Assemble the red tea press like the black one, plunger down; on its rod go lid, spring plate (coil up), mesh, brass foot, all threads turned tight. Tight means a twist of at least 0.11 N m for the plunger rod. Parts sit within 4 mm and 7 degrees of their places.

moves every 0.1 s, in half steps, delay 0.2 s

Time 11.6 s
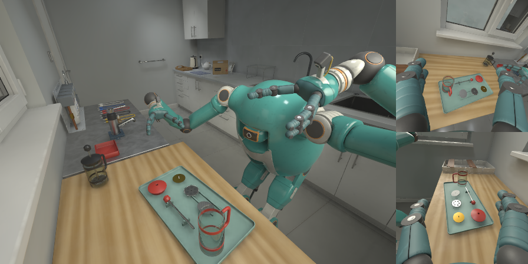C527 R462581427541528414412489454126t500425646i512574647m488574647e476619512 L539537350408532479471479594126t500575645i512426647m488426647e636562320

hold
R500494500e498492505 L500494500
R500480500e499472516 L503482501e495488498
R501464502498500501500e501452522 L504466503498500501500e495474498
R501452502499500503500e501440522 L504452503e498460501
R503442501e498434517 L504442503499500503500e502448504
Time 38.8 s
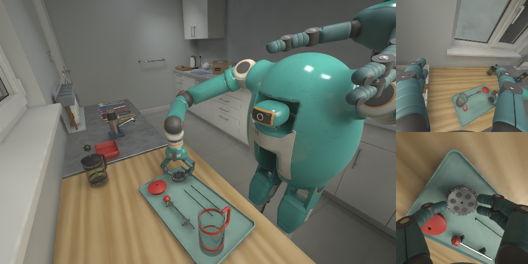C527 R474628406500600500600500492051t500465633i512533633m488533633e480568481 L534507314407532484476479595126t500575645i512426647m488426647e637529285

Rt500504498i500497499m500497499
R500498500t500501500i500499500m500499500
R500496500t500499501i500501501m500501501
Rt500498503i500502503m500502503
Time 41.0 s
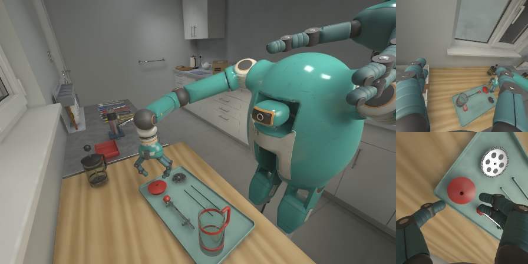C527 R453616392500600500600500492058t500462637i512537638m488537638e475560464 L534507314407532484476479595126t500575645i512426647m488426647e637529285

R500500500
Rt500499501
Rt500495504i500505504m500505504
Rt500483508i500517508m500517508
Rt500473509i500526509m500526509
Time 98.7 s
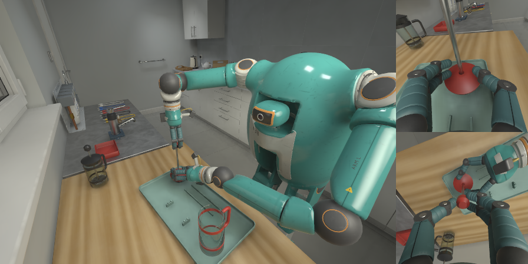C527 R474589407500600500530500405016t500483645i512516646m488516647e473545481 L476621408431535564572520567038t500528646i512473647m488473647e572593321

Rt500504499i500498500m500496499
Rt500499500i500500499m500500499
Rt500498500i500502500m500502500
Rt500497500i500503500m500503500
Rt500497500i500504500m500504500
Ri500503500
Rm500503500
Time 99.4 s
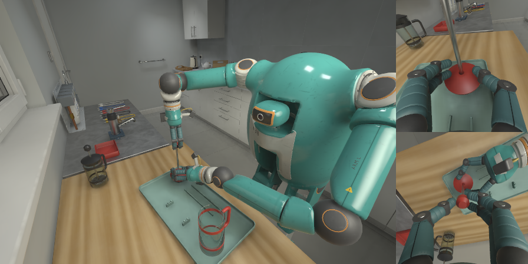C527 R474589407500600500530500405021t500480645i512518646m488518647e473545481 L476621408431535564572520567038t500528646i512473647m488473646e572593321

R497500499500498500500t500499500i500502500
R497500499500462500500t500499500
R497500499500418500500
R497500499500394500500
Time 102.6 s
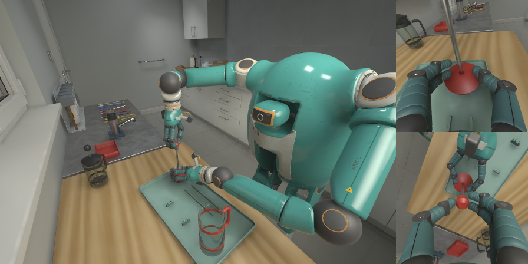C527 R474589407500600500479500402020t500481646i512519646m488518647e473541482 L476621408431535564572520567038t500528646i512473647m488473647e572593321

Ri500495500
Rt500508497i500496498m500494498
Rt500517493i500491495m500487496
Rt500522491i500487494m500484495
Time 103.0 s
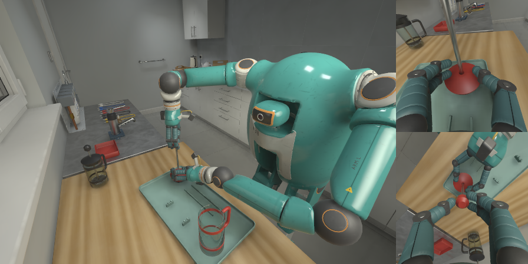C527 R474589407500600500486500401016t500482645i512515646m488516646e473541482 L476621408431535564572520567038t500528646i512473647m488473647e572593321

R500500500500504500500t500517494i500489496m500488496
R500500500500536500500m500488496 Lm500509499
R500500500500576500500t500515494m500487495
R500500500499600498500 Lt500499499m500509498
R499502498499606498500e500496500
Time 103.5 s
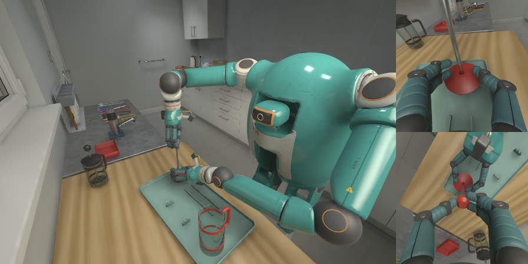C527 R474589407499600500460500408015t500483645i512515646m488516646e473541482 L476621408431535564572520567038t500528646i512473647m488473647e572593321

R497502499502606499500t500517492i500487495m500485494
R499500498502606499500
R499500498500608500500t500515494i500489496m500487495
R499500498500608500500 Lt500498500
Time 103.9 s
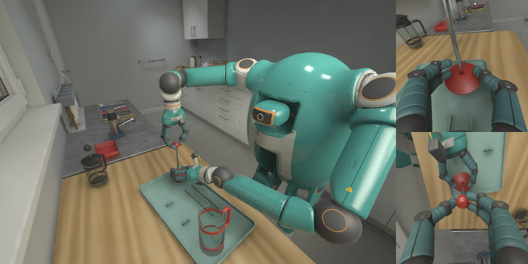C527 R474589407500600500407500463015t500483645i512515646m488516646e473541481 L476621408431535563572520567038t500529645i512473647m488473647e572593321

R498500501500606500500t500516493i500488495m500486494
R498500501500606500500
R497500499500606500500t500515494i500489496m500486495
R499500498500606500500 Lt500498500
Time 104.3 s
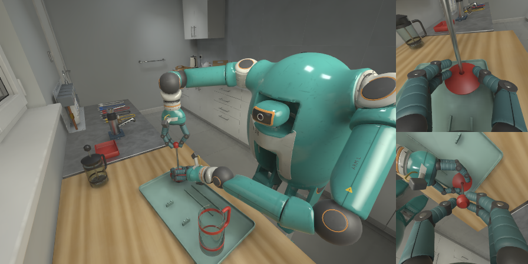C527 R474589407500600500408500540015t500483645i512515646m488516646e473542481 L476621408431535563572520567038t500529645i512473647m488473647e572593321

R497500499500606500500
R497500499500606500500
R497500499500608500500
R498500501502608499500 Lt500497500
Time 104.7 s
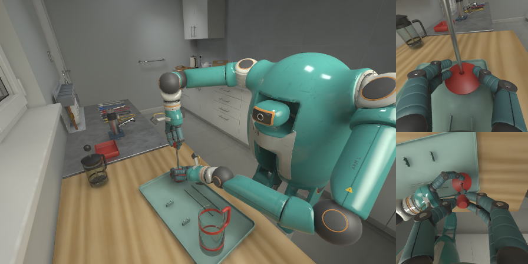C527 R474589407500600500462500593015t500483645i512515646m488516646e473542481 L476621408431535563572520567038t500529645i512473647m488473647e572593321

R498500501502606499500
R497500499500606500500
R497500499500606500500
R498500501500606500500
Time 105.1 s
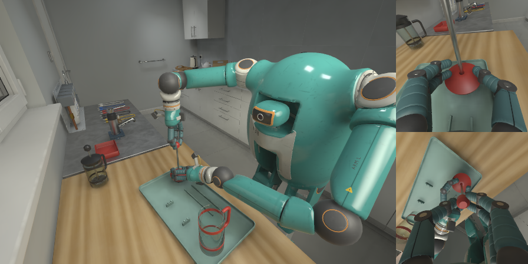C527 R474589407500600500539500592015t500483645i512515646m488516646e473543481 L476621408431535564572520566038t500528646i512473647m488473647e572593321

R498500501500608500500
R498500501502608499500
R498500501502606499500
R498500501500606500500
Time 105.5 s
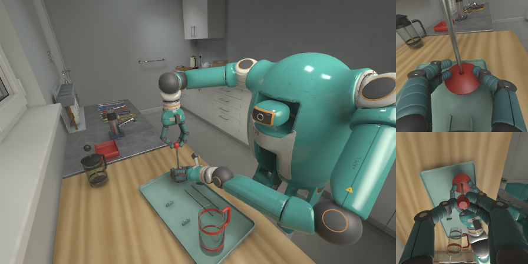C527 R474589407500600500593500538015t500483645i512515646m488516646e473544481 L476621408431535564572520566038t500528646i512473647m488473647e572593321

R498500501500608500500t500516493i500489495m500485494
R499500503500608500500t500518492i500487495m500483493
R498500501502608499500t500520491i500485494m500481492
R498500501502606499500t500521490i500485494m500480492
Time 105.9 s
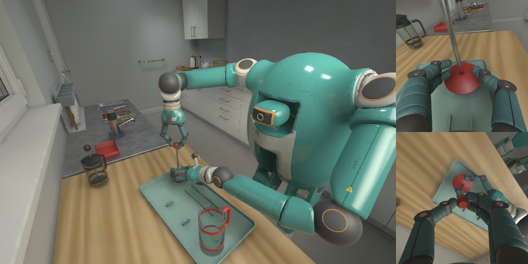C527 R474589407500600500593500462015t500483645i512514646m488516646e473545481 L476621408431535564572520566038t500528645i512473647m488472647e572592321

R500500500500572500500m500480491
R500500500500530500500i500486494 Lt500499500
hold
Lm500510498
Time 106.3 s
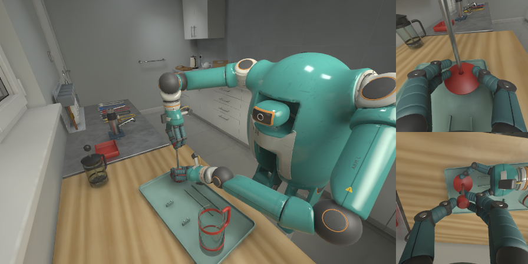C527 R474589407500600500562500421014t500483645i512513646m488516646e473545481 L476621408432535564572520566037t500527645i512473647m488472647e572592321

hold
L502512495
R498500501500502500500 L503496494
L510482488
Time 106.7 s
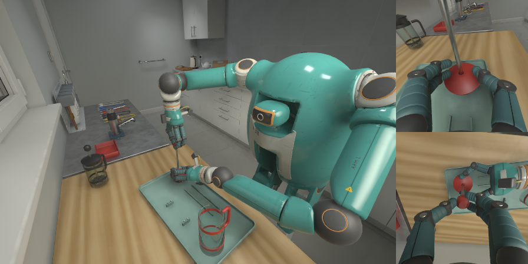C527 R474589407500600500562500421014t500483645i512514646m488516646e473545481 L476621408432536564572520566037t500528645i512473647m488473647e572592321

Rt500520491i500487495m500481492 L519472481t500499500
Rt500514494i500492496m500486494 L539474466t500501500m500497500
L557482449m500493501
R500488500e500486500 L567490442m500492502
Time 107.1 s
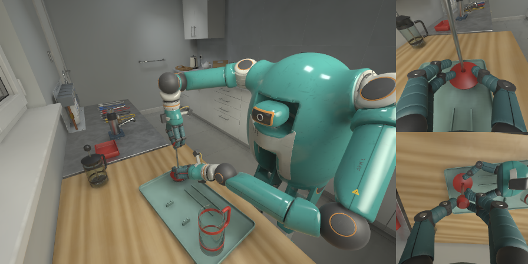C527 R474589407500600500561500421014t500483645i512514646m488516646e473545481 L480616403432538563572520567033t500527645i512473647m488481645e576591316

R499470498e497466499 L566490440m500495501
R501450497496494502500e496450502 L555490450
R505440493494488501500t500516494i500490497m500484494e496456502 L540496465
R514428479492482502500t500518492i500488496m500483493e497454490 L522498482
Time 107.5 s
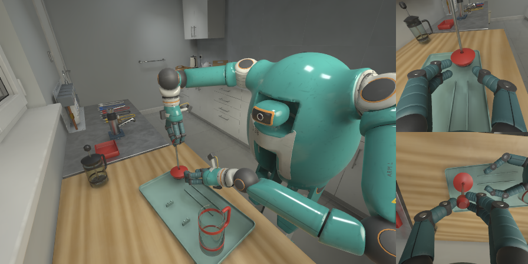C527 R474583407499600499562500422015t500483645i512514646m488516646e473539481 L494614391431538562572520567037t500528645i512473647m488474647e589588304

R522420464489476506500t500520491i500486495m500481492e497444477
R532422445488474507500t500521490i500486494m500480491e496450462
R538434435489476506500
R542442426489476506500
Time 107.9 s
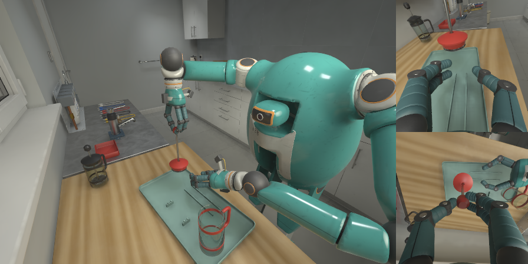C527 R478566400496600491574497433014t500483645i512514646m488516646e472528477 L497613389432538563572520567037t500528645i512473647m488473646e592586302

R544452420489476506500 L500500500
R546462417489478508500
R547468414489478508500
R548474411490478507500
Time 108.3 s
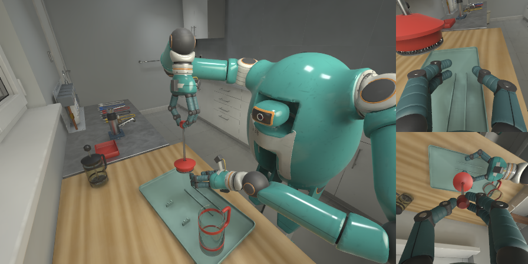C527 R488556383494598483585496447014t500483645i512514646m488516646e472523461 L496613389432537563572520567037t500528645i512473647m488473646e592586302

R547480409490480507500
R546484408490484507500
R544490409494490506500
R542498408
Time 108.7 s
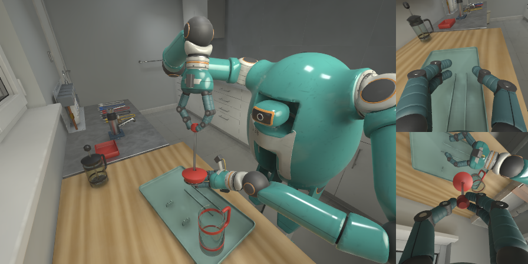C527 R498551363491597475592498460014t500483645i512514646m488516646e475520443 L496613389432537563572520567037t500528645i512473647m488473646e592586302

R537504408498498501500
R525510423
R512516446
R505512470
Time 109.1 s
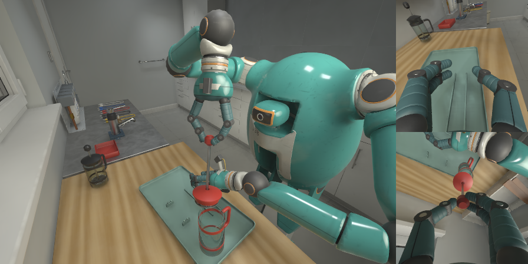C527 R505551344490596475593499462014t500483645i512514646m488516646e482518425 L497613389432537563572520567037t500528645i512473647m488473646e592586302

hold
hold
hold
hold
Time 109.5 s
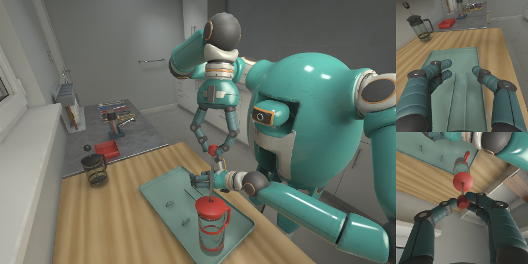C527 R506553341490596474593499462014t500483645i512514646m488516646e484519422 L496613389432537563572520567037t500528645i512473647m488473646e592586302

hold
hold
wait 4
R504510516
R507522530498500501500
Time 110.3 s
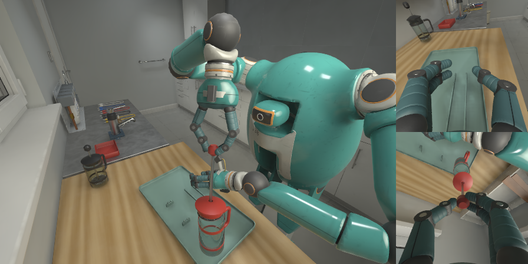C527 R506553341490596474593499462014t500483645i512514646m488516646e484519422 L496613389432537563572520567037t500528645i512473647m488473646e592586302

R505528527
R503526514i500487495m500479491
R504522503
R502516499503500501500
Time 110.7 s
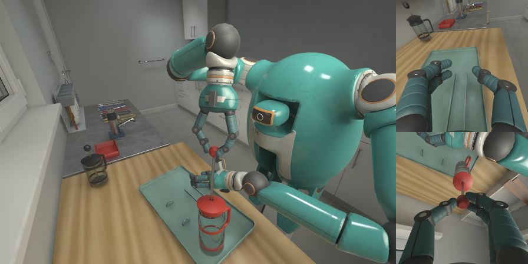C527 R507558346490596473593499462014t500483645i512514646m488516646e481522426 L496613389432538563572520567037t500528645i512473647m488473646e592586302

R502508499504500500500
R500502500505500497500
R498500496507500496500
R496498493512500496500
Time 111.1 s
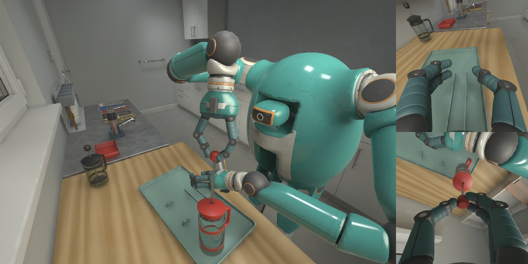C527 R507560346491597476593500462014t500483645i512514646m488516646e482523425 L497613389432537563572520567037t500528645i512473647m488473646e592586302

R493500483517500493500
R490502473520500494500
R490504472520500494500
R490508473517500493500
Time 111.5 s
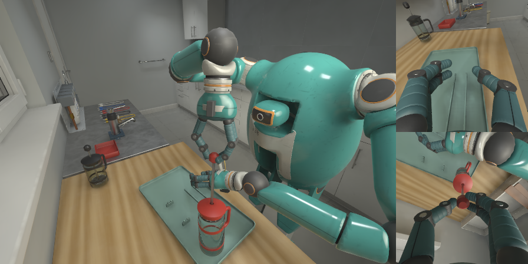C527 R506560342495599487593500462014t500483645i512514646m488516646e486521419 L497613389432537563572520567037t500528645i512473647m488473646e592586302

R492510481512500496500
R495510487t500519491m500478489
R498506492502500499500
hold
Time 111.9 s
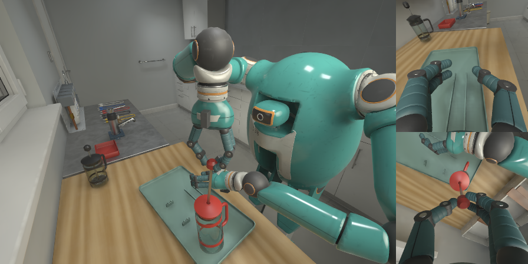C527 R504562338497600496593501462014t500484644i512515646m488516646e491521412 L497613389432538563572520567037t500528645i512473647m488473646e592586302

hold
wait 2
R499500498
R501496497
R503496494
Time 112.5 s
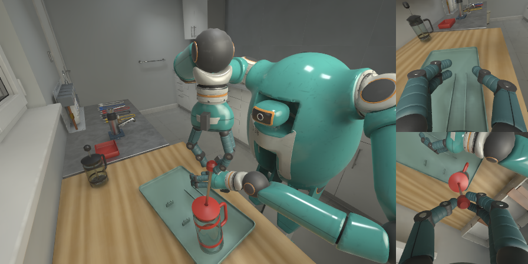C527 R504562338498600497593501462014t500484644i512515646m488516646e492520411 L497613389432537563572520567037t500528645i512473647m488473646e592586302

R503494494
R503496494
R505496493
R504498491
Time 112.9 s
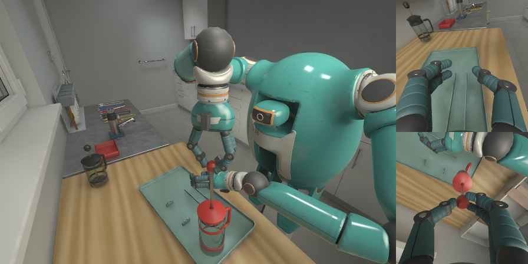C527 R505561337498600497593501462014t500483645i512514646m488515646e493520410 L496613389432537563572520567037t500528645i512473647m488473646e592586302

R504498491
hold
hold
hold
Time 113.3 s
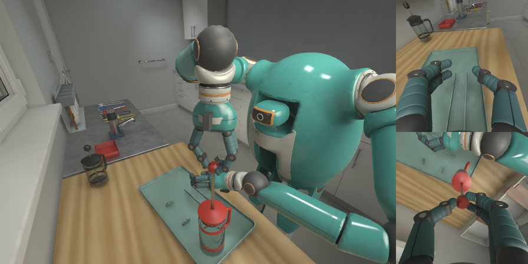C527 R506561335498600497593501462014t500483645i512514646m488515646e494520409 L496613389432537563572520567037t500528645i512473647m488473646e592586302

hold
hold
R500504500
R500508500
R498510501
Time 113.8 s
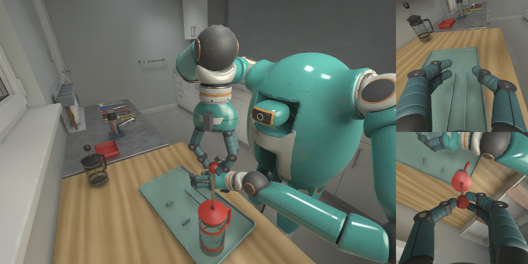C527 R506561335498600497593501462014t500483645i512514646m488515646e494520409 L497613389432537563572520567037t500528645i512473647m488473646e592586302

R498510501
hold
hold
hold
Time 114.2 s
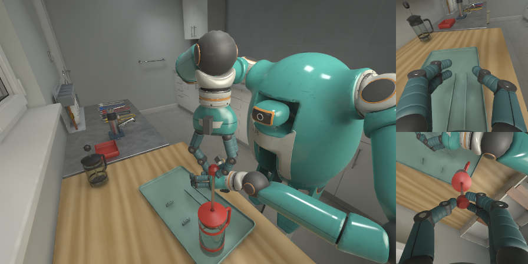C527 R506563335498600497593501462014t500483645i512514646m488515646e493521409 L496613389432538563572520567037t500528645i512473647m488473646e592586302

hold
hold
hold
R497514499
R496530500
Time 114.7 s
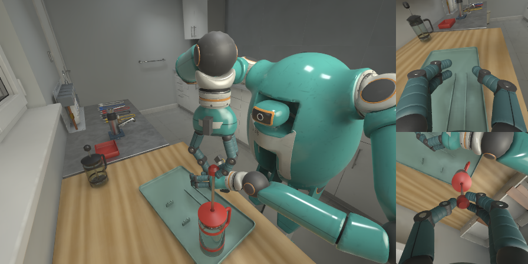C527 R506563335498600497593501462014t500483645i512514646m488515646e493521409 L496613389432537563572520567037t500528645i512473647m488473646e592586302

R498542501
R498546501
R498550501
R500550500
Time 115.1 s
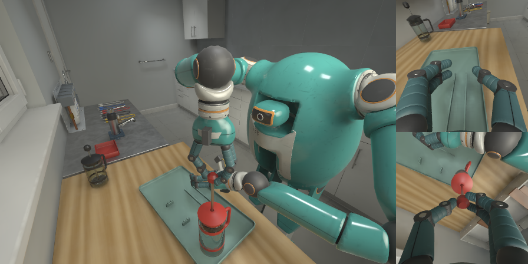C527 R505571335498600497593501462014t500483645i512514646m488515646e492525410 L496613389432538563572520567037t500528645i512473647m488473646e592586302

R500550500
R500548500
R500540500
R500532500498500501500
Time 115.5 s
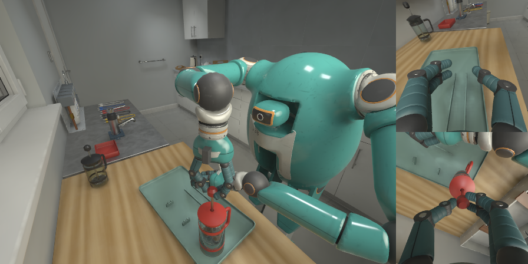C527 R505582335498600497593501462014t500483645i512514646m488515646e491531411 L497613389432538563572520567037t500528645i512473647m488473646e592586302

R500524500
R498518501
R500510500
Rt500515494i500490496m500483492
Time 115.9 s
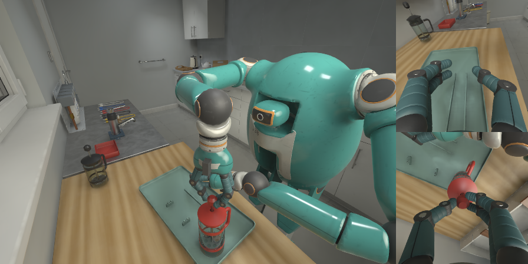C527 R505588335498600496593501462014t500483645i512514646m488515646e491534411 L496613389432537563572520567037t500528645i512473647m488473646e592586302

Rt500505498i500497499m500494498
Rt500499500i500501500m500501500
Rt500498500i500502500m500502500
Rt500497500i500503500m500503500
Rt500497500i500504500m500503500
Rm500503500
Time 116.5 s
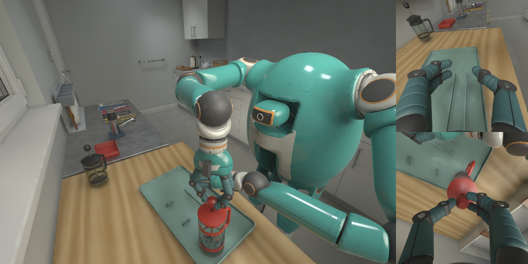C527 R505588335498600496593501462020t500480645i512516646m488518646e491535411 L497614389432538563572520567037t500528645i512473647m488473646e592586302

Ri500504500
R500502500t500496500i500506500m500505500
R499510498502500499500t500492501i500510501m500508501
R499518498504500498500
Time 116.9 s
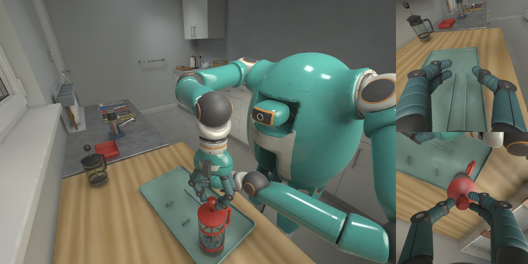C527 R505588335498600496593501462026t500477645i512521646m488521646e491535411 L497613389432537563572520567037t500528645i512473647m488473646e592586302

R500522500505500497500t500495500m500505500
R500524500505500497500t500498500
R497524499
R499522498502500499500m500501500
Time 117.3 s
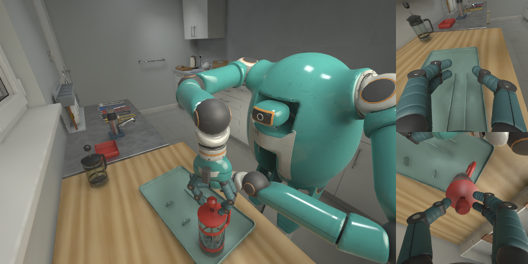C527 R505593335499600499593500462041t500470645i512529647m488528646e492537410 L497613389432538563572520567037t500528645i512473647m488473646e592586302

R500520500
R500520500
R500522500
R500520500
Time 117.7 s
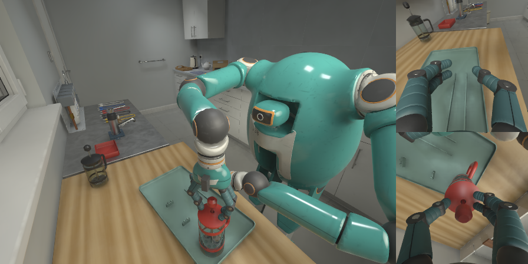C527 R504597335500600500593500462041t500470646i512529647m488529646e493539409 L497613389432537563572520567037t500528645i512473647m488473646e592586302

R499520503
Rm500500501
hold
Rm500500502
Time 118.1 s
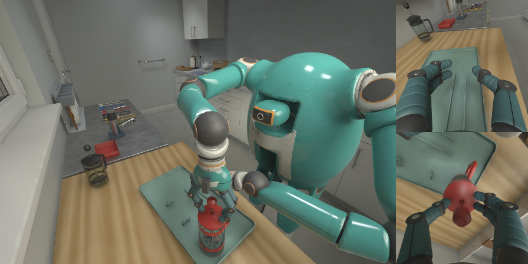C527 R505598335501600499593499462043t500469646i512529646m488529646e493540409 L497614389432538563572519567037t500528645i512473647m488473646e592586302

hold
Rt500501500
R497514504t500496500i500505501m500506502
R497498504t500492500i500509501m500510502
R497476504t500491500i500510500m500512502
R499444503t500495500i500505500m500510501
R502422504496500502500t500499500i500501499m500502499
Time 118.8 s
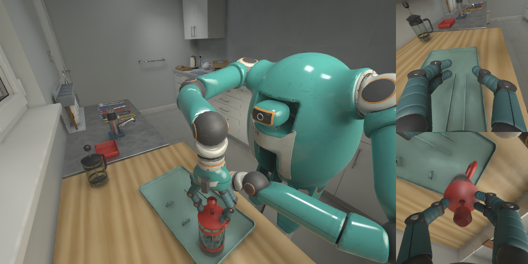C527 R504597335501600500592499462053t500464646i512535647m488535648e492539410 L497614389432538563572519567037t500528645i512473647m488473646e592587302

R506430515485500506500m500498499
R509448529476500510500m500497499
R513460538470500511500
R514468540470500511500
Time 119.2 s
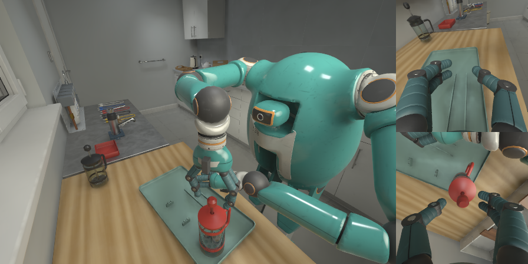C527 R505583337497600492593500462059t500462646i512537646m488539647e487532416 L497613389432537563572520567037t500528645i512473647m488473646e592586302

R514472540470500511500m500499500e463506563
R514474535469500510500e470508559
R510482528477500508500
R508486519485500506500
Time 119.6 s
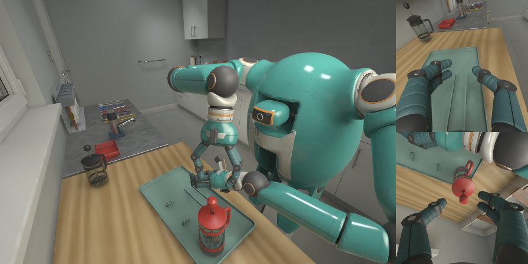C527 R508576345488595470593499462058t500462646i512537646m488538647e479532430 L497613389432537563572520567037t500528645i512473647m488473646e592586302

R505496509492500502500
hold
R500500500
hold
